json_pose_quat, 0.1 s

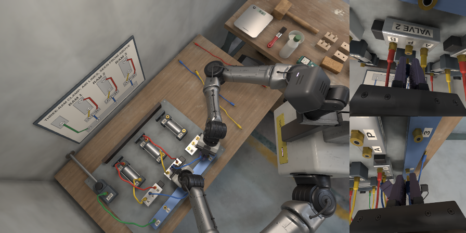R 403 73 126, 21 53 -82, -93 38 0, 11. L 532 145 96, 45 -36 -82, 61 79 -1, 11. Base. Camera 528 222 1170, 2 -31 -95, -100 -7 0
{"right": {"position": [0.403, 0.073, 0.126], "rotation": [0.248, -0.532, 0.792, 0.169], "gripper": 0.011}, "left": {"position": [0.532, 0.145, 0.096], "rotation": [0.284, 0.307, 0.903, -0.100], "gripper": 0.011}, "base": [0.000, 0.000, 0.000]}

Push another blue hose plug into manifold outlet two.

{"right": {"gripper": 0.000}, "left": {"position": [0.532, 0.145, 0.090], "gripper": 0.000}}
